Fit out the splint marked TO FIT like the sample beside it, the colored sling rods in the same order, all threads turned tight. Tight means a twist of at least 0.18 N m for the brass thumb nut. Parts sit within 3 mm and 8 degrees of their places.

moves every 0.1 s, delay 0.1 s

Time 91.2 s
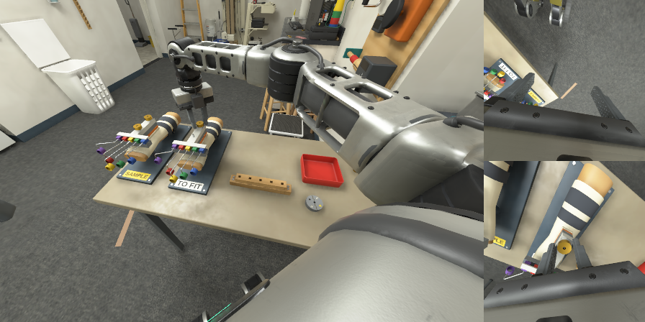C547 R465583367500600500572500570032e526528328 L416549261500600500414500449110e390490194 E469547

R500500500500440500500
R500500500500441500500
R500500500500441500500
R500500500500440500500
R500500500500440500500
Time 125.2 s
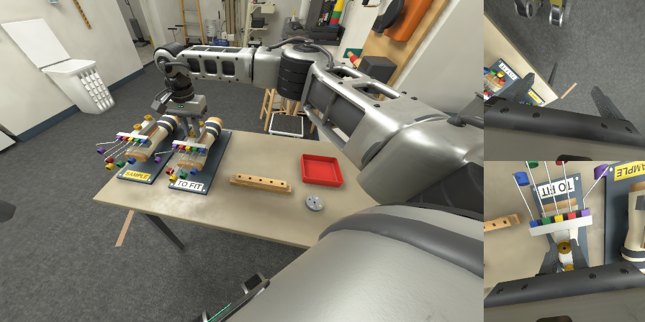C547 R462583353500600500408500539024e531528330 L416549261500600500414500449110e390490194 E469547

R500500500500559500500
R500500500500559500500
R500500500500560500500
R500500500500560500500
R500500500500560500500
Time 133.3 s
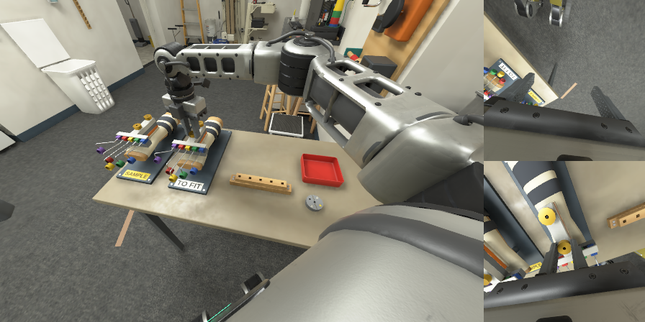C547 R462583353500600500580500440024e531525330 L416548261500600500414500449110e390490194 E469547

R500500500500560500500
R500500500500560500500
R500500500500547500500
R500500500500523500500
hold
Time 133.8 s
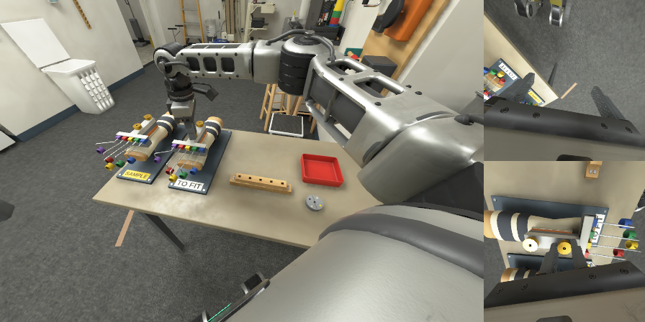C547 R462583353500600500507500400024e530525329 L416548261500600500414500449110e390490194 E469547

hold
R500500500500500500510
R500500500500500500508
hold
hold
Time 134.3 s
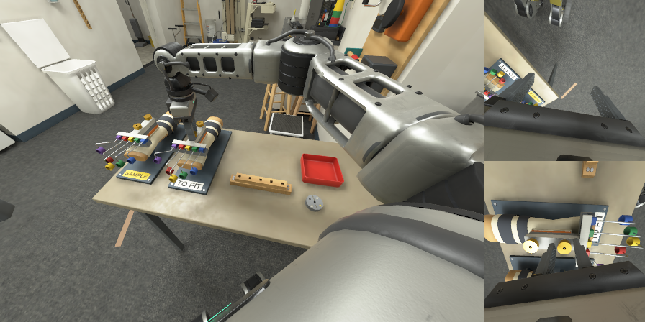C547 R462583353500600500506500400032e530525329 L416548261500600500414500449110e390490194 E469547

R500500500500496500500
R500500500500477500500
R500500500500456500500
R500500500500445500500e501498500
R500500500500443500500
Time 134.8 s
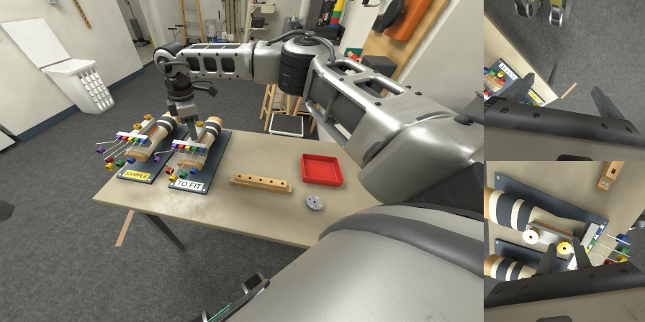C547 R462584353500600500556500417032e531525329 L416548261500600500414500449110e390490194 E469547

R500500500500443500500
R500500500500443500500
R500500500500443500500
R500500500500443500500
R500500500500443500500
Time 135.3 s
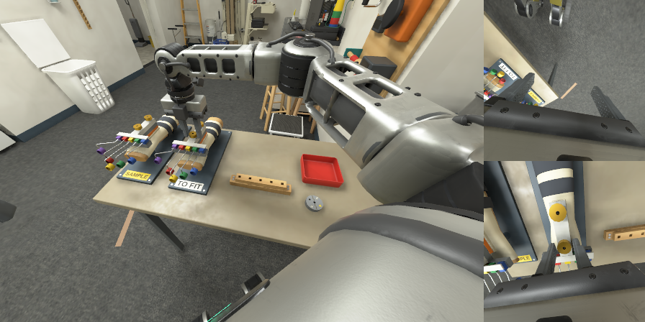C547 R462584353500600500600500507032e531526330 L416549261500600500414500449110e390490194 E469547

R500500500500443500500
R500500500500442500500
R500500500500442500500
R500500500500443500500
R500500500500443500500
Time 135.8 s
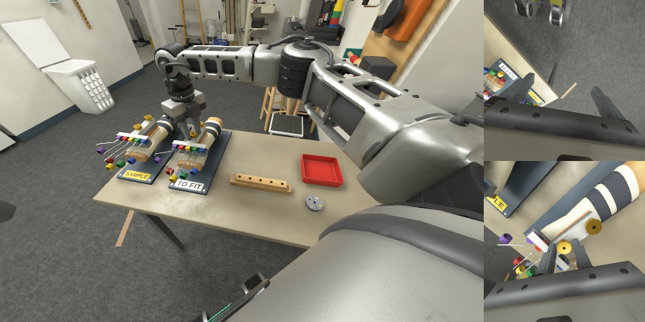C547 R462584353500600500543500590032e531527330 L416549261500600500414500449110e390490194 E469547

R500500500500443500500
R500500500500443500500
R500500500500443500500
R500500500500443500500
R500500500500443500500
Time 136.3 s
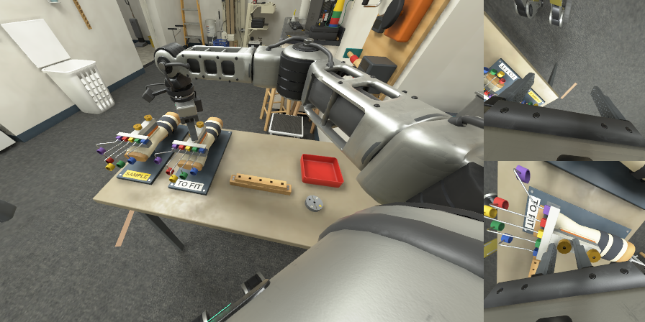C547 R462584353500600500444500583032e530527330 L416549261500600500414500449110e390490194 E469547

R500500500500446500500
R500500500500466500500
R500500500500487500500
hold
hold
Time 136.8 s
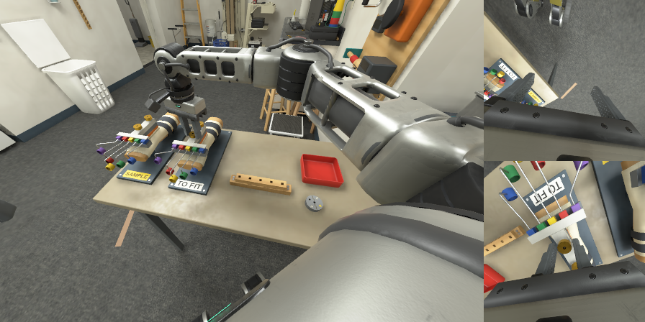C547 R462584353500600500410500544032e530528330 L416549261500600500414500449110e390490194 E469547

R500500500500500500478
hold
hold
hold
R500500500500504500500
R500500500500523500500
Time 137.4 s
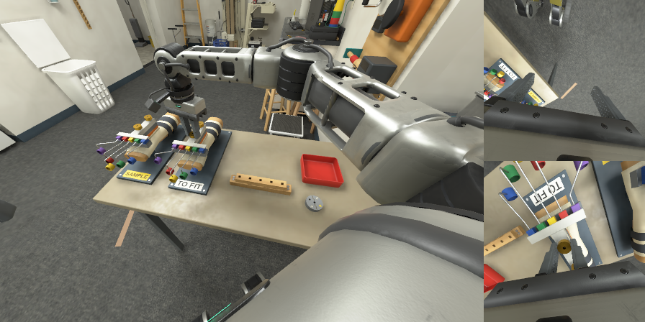C547 R462584353500600500410500544024e531528330 L416549261500600500414500449110e390490194 E469547

R500500500500543500500
R500500500500553500500e499497500
R500500500500554500500
R500500500500555500500
R500500500500555500500
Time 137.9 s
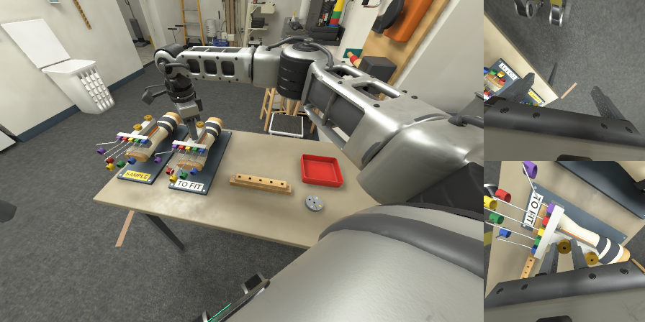C547 R462584353500600500471500596024e530527330 L416549261500600500414500449110e390490194 E469547

R500500500500555500500
R500500500500555500500
R500500500500555500500
R500500500500555500500
R500500500500555500500
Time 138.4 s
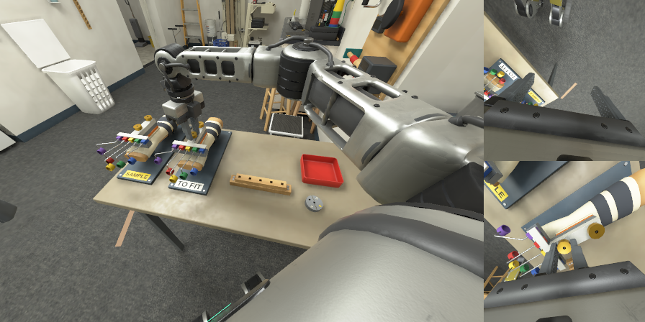C547 R462584353500600500565500576024e531527330 L416549261500600500414500449110e390490194 E469547

R500500500500555500500e500497500
R500500500500555500500
R500500500500555500500
R500500500500555500500
R500500500500554500500
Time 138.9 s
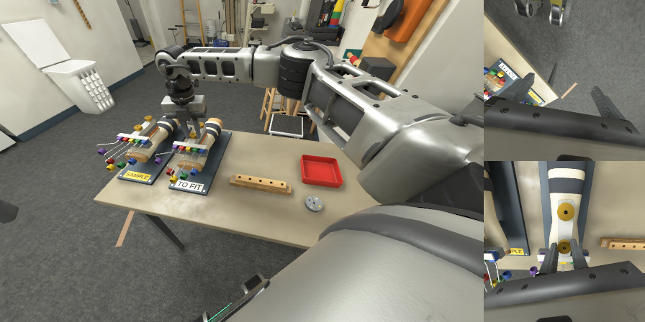C547 R462585353500600500599500486024e531527330 L416550261500600500414500449110e390490194 E469547

R500500500500549500500
R500500500500541500500
R500500500500525500500
R500500500500510500500
R500500500500503500500
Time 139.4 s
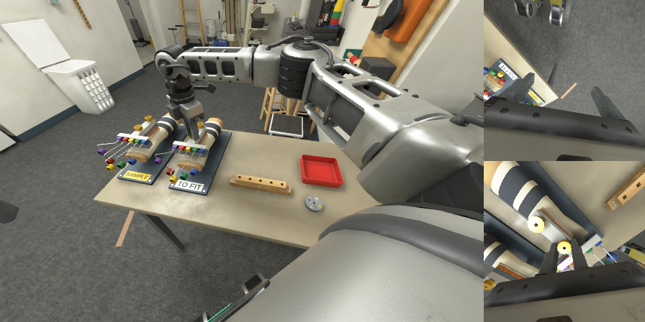C547 R462585353500600500568500427024e531527330 L416550261500600500414500449110e390490194 E469547

hold
R500500500500501500516
hold
hold
hold
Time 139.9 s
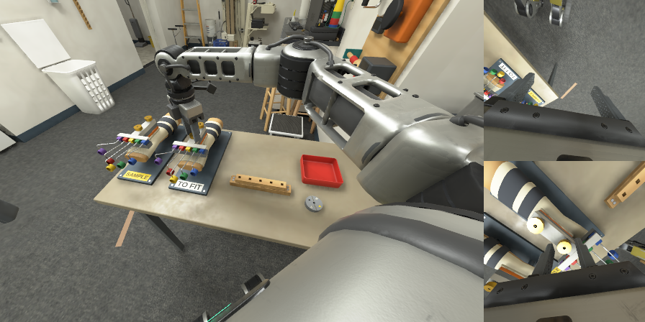C547 R462585353500600500567500426040e531527330 L416549261500600500414500449110e390490194 E469547

hold
hold
R500490500
R503479499500500500540
R514470492e517481502
R526468485
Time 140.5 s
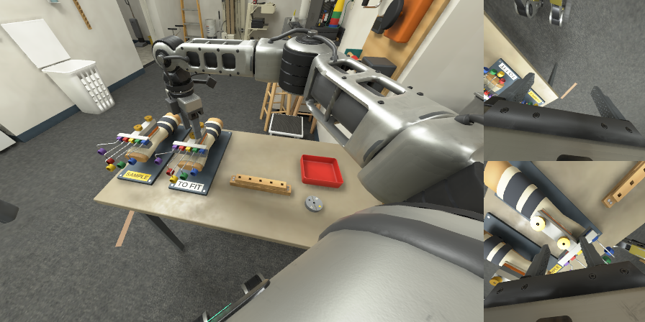C547 R465577351500600500567500426081e534522330 L416549261500600500414500449110e390490194 E469547

R537471479
R540477477
R535485480
R524490485
R512495492
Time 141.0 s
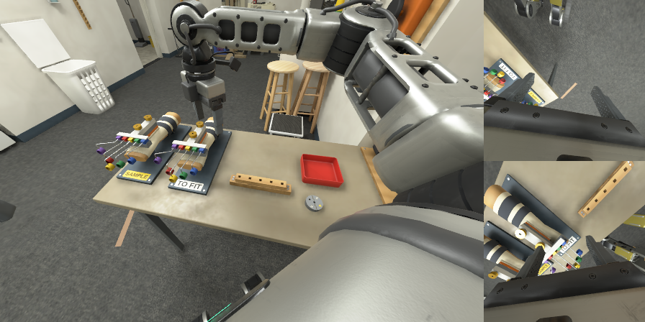C547 R482565341499600500567501426080e553516331 L416549261500600500414500449110e390490194 E469547

R504499498
hold
hold
hold
hold
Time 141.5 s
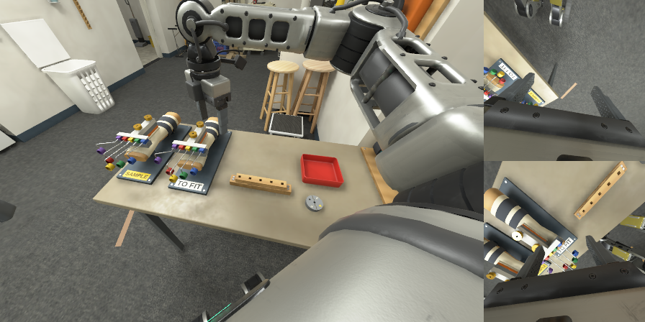C547 R483565341500600500567500426080e554516331 L416549261500600500414500449110e390490194 E469547

hold
hold
hold
hold
hold
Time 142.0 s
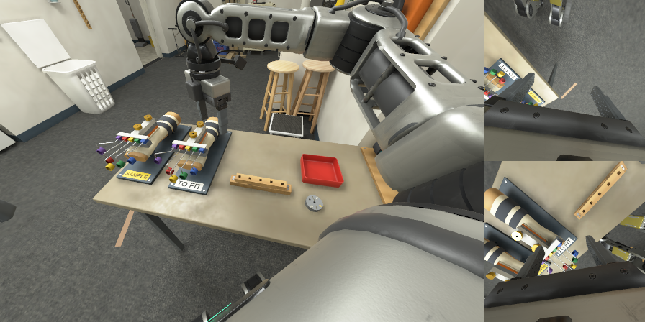C547 R483565341500600500567500426080e554516331 L416549261500600500414500449110e390490194 E469547

done
